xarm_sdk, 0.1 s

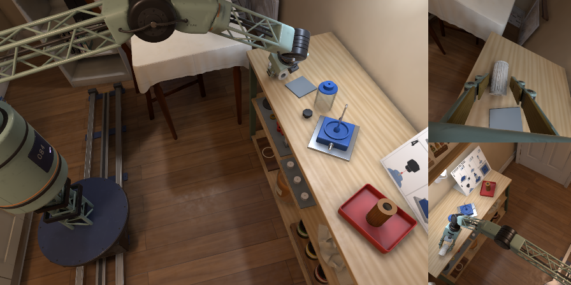R 1141 217 45, 12 61 -79, 96 14 26, 66. Camera 729 -718 887, 4 59 -81, 97 -21 -11
arm.set_servo_cartesian([1140.6, 216.9, 44.6, 161.8, -34.1, 108.9])
arm.set_gripper_position(317)

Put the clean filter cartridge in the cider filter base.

arm.set_servo_cartesian([1140.6, 216.9, 43.7, 161.5, -34.1, 109.1])
arm.set_gripper_position(124)
